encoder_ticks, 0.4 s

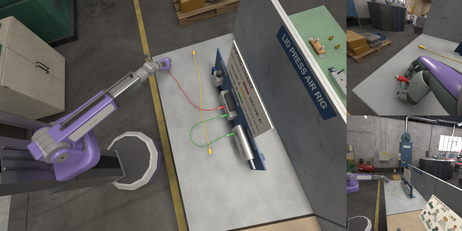R joints -22 77 162 11 -31 29, 745 346 -4, 3 50 -87, 100 -6 0, 3, tips 18 32 104, 18 64 104, 6 36 87, -9 31 78, -18 32 70. Torso joints 691. Base. Camera 628 -396 980, 0 34 -94, 88 -44 -16
1793,2920,162,2176,1693,2376,3,18,32,104,18,64,104,6,36,87,-9,31,78,-18,32,70,691,0,0,2048

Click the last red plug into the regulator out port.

1793,2918,163,2176,1694,2375,0,17,36,104,19,57,104,6,36,86,-8,32,78,-18,32,70,691,0,0,2048
